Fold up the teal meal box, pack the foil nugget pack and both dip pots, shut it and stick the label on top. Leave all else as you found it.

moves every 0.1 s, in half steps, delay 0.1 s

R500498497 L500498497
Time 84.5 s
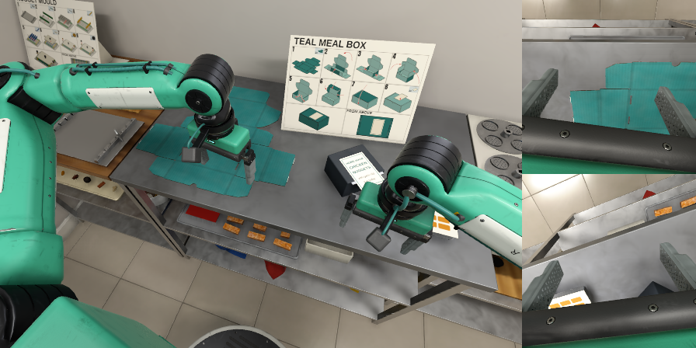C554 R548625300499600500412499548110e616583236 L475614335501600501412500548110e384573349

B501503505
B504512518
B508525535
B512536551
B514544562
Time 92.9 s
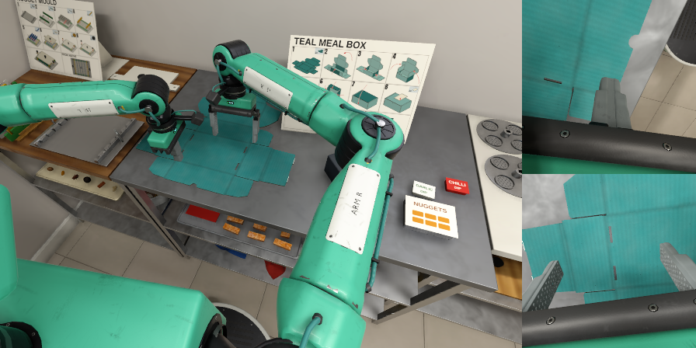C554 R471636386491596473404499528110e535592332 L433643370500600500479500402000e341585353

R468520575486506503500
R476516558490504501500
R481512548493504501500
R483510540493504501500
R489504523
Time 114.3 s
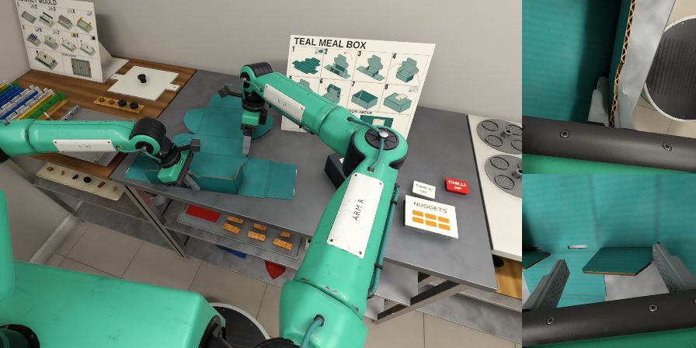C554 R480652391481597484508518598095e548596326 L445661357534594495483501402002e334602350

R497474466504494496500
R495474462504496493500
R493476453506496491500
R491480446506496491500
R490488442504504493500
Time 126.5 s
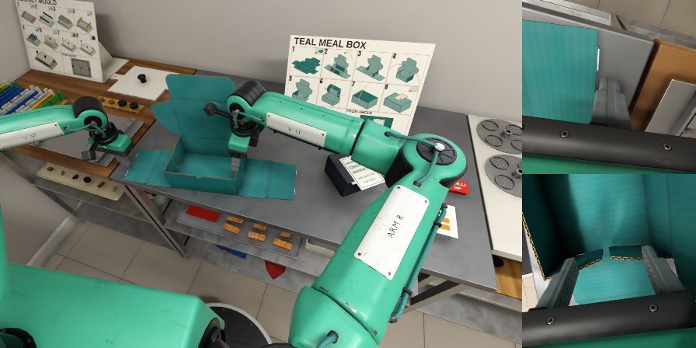C554 R474645369479597506517498599072e564591315 L381664382500600500403500524000e305596330

L515500490500498500500
hold
hold
L510496499
L510492499503500497500
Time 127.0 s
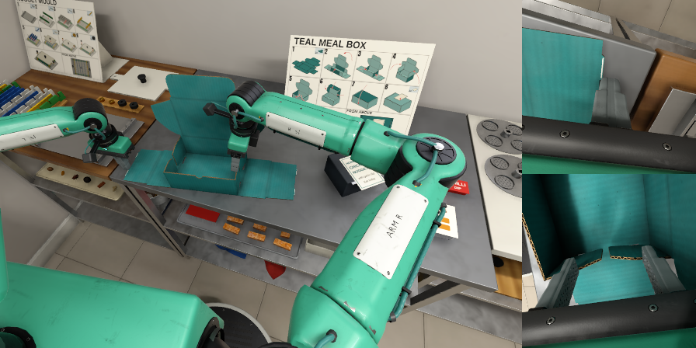C554 R474645369479598506517497599072e564591315 L382664380499600500403499523000e305596330

L511490500514500491500
L511492500528498486500
L511492500538498481500
L513492501539498480500e460500452
L511492503537498480500
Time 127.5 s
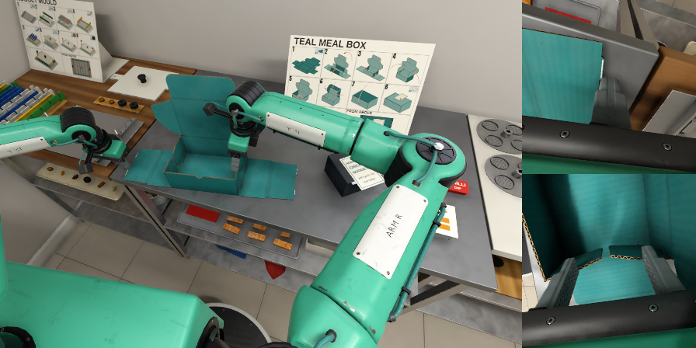C554 R474645369479598506517498599072e564591315 L382663380508598520403503522000e300596324

L513490501534496480500
L513490498524482479500
L514490497511468474500
L517492497503462475500
L516492498500458475500
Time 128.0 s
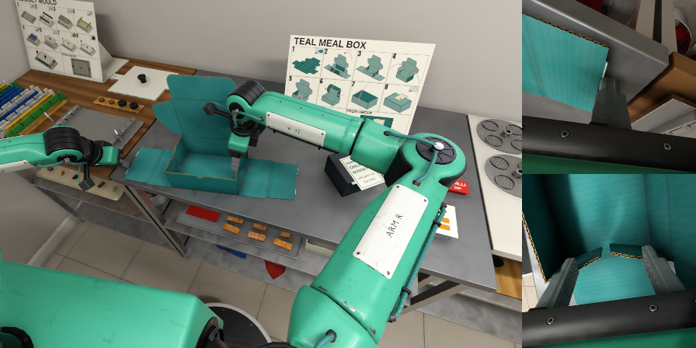C554 R474645369479597506517498599072e564591315 L384661380519589542402519504000e292598314

L507494499500458475500
R504528496 L504492499500462472500
L507480499493488465500
L511466497488518458500
L518454498486536461500
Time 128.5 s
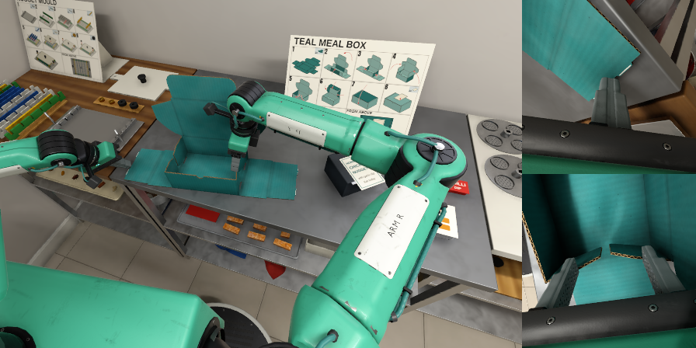C554 R474645369478597506517498599072e564591315 L386658379532584544411542484000e290599310

L530452498486542469500
L547458498490544482500
L555472495496540493500
L541486495499524499500
hold
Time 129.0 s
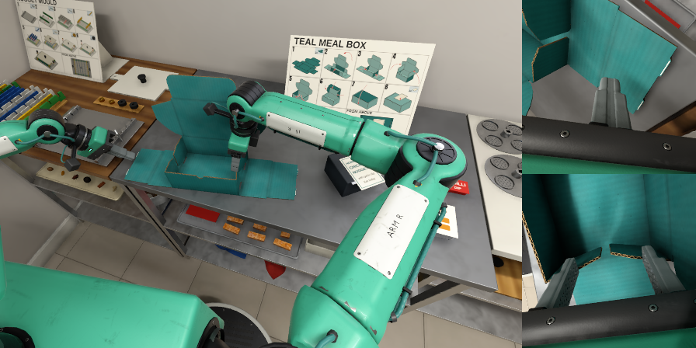C554 R474645369478597506517498599072e564591315 L396649378558579519419557510000e290598311

hold
L500500500500500500500
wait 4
L503498500
L504498501
Le501492504
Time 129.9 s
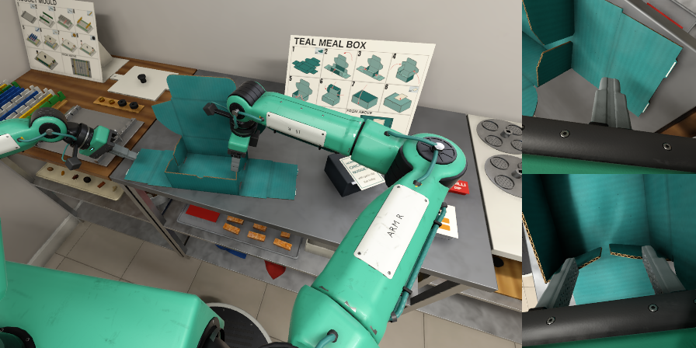C554 R474645369479597506517498599072e564591315 L396649378558579519419558510000e290598311

L503500500
hold
hold
R503530494496500499500 L482508502495508525500
R503532494497500500500 L462514505489514548500
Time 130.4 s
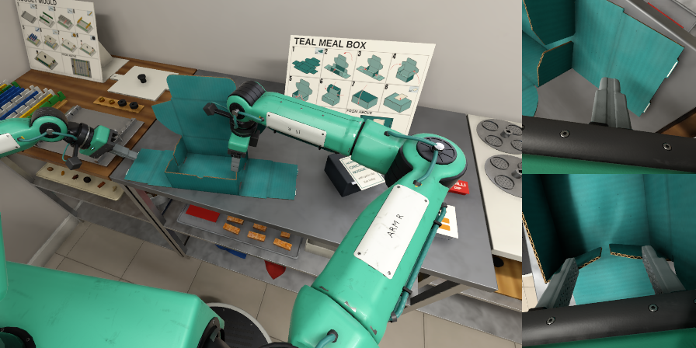C554 R474645369479597506517497599072e564591315 L395649378557580518418556510000e292596313

R503532494497500500500 L455516509488516558500
L453518507486518559500
L452518506488518561500
L455520506488516558500
L475540503492510540500e539494544
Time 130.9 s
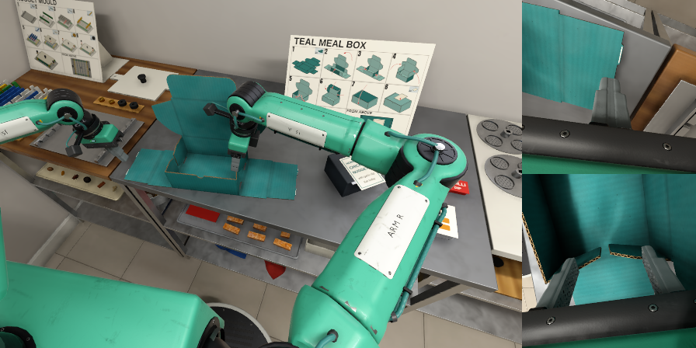C554 R474646370478597507517497599072e564591315 L384653380517598504403516519000e299593324

L494558500
L501554499
L501534499
L501514499
hold
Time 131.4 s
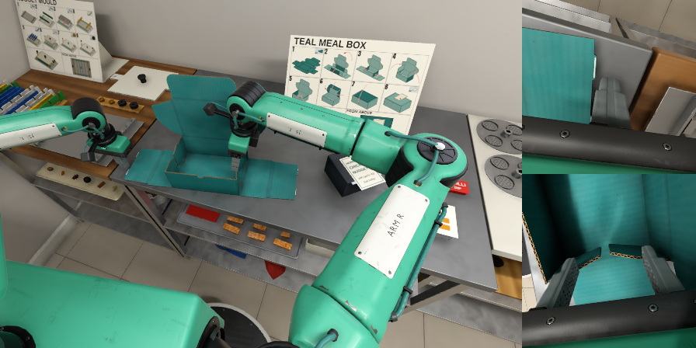C554 R474646370478597507517497599072e564591315 L381664380500600500403500523000e305595330

hold
L509504508500504500500
R503530494 L514502517500508500500
L521500515
L523500505
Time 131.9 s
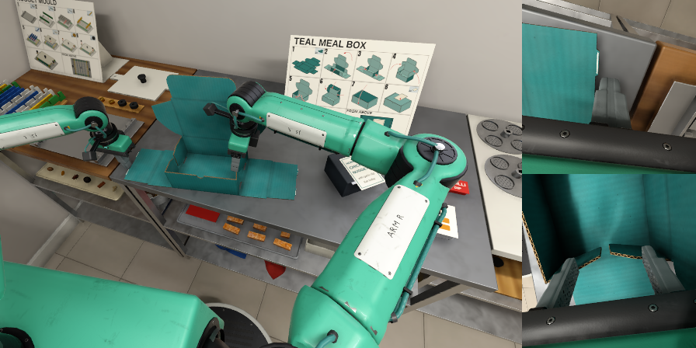C554 R474646369478597507517497599072e564591315 L383664382500600500403500526000e307595332

L516500498500502500500
hold
L510496499
L511492497503500497500
L513492498514500491500
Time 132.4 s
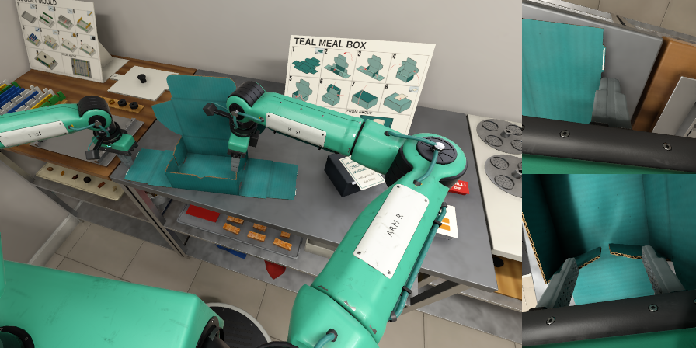C554 R474646370479597507517497599072e564591315 L384664382499600500404499526000e307595333

L513492498528500483500
L513492498535500479500
L511492497537500480500
L511494497537500480500
L511492497534496480500
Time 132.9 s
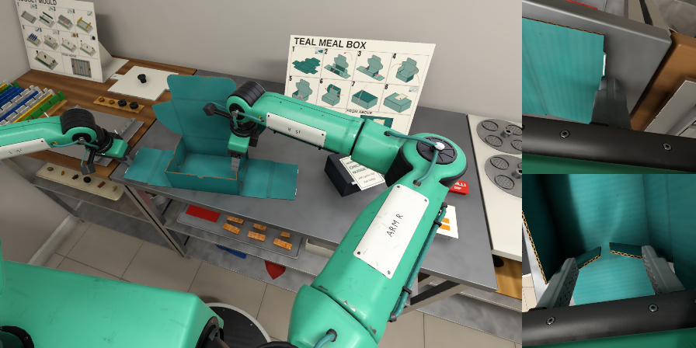C554 R474646370479597507517497599072e565591315 L385663383513595530403506526000e298597321

L511492497521484479500
L514492497508470474500
L516492496501462473500
L514492494500460475500
L514494494498458476500e494502494
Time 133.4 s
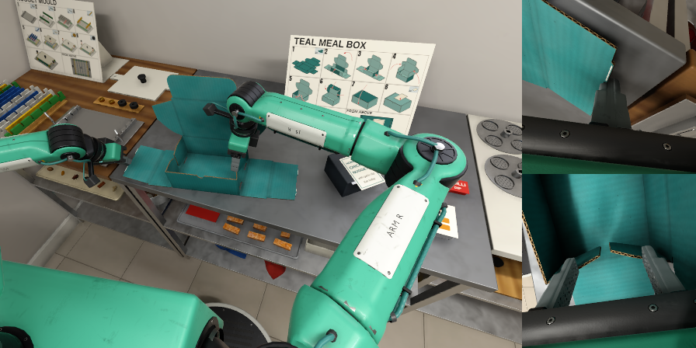C554 R474646370479597507517497599072e565591315 L385661383521587544403523501000e293599315

L517494494497464472500
L521482496491490463500
L524468496486518455500
L527456496481536459500
R501530496 L535450496483542469500
